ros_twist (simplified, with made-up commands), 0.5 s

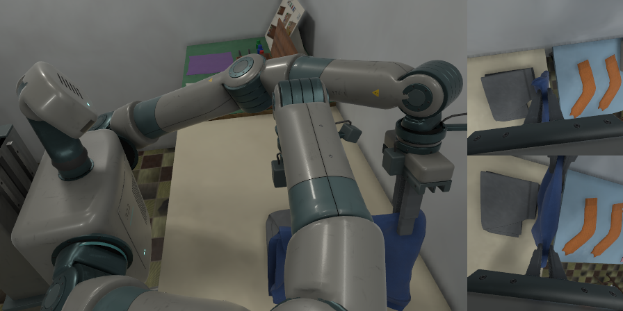R 455 -192 293, -3 -17 -99, -13 -98 17, 15. L 640 -218 293, -2 -17 -99, -13 -98 17, 13. Base. Camera 314 -546 810, 8 76 -64, 98 -19 -10

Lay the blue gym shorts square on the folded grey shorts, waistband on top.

right_twist: {linear: {x: 0.018, y: 0.025, z: -0.025}, angular: {x: 0.00, y: 0.00, z: 0.00}}
right_gripper: {position: 0.008}
left_twist: {linear: {x: 0.017, y: 0.025, z: -0.025}, angular: {x: 0.00, y: 0.00, z: 0.00}}
left_gripper: {position: 0.007}
cmd_vel: {linear: {x: 0.000, y: 0.000}, angular: {z: 0.000}}
